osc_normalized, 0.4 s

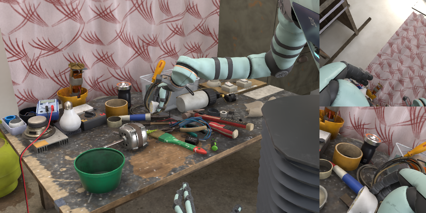R 539 -463 83, 33 11 -94, 37 -93 2, 29, tips 12 18 104, 18 61 106, 3 58 105. L 360 121 163, -14 -98 12, -96 10 -27, 81, tips 13 10 103, 18 -89 104, 3 -89 105. Camera 384 619 550, 12 -91 -39, -99 -13 0

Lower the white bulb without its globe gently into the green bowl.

[0.147, 0.469, 0.173, -0.004, 0.000, 0.056, 0.66, 0.000, 0.000, 0.000, 0.000, 0.000, 0.000, 0.000, 0.000, 0.000, 0.000, 0.000, 0.000, 0.000, 0.000, 0.000, -1.00, 0.000, 0.000, 0.000, 0.000, 0.000, 0.000, 0.000, 0.000, 0.000]
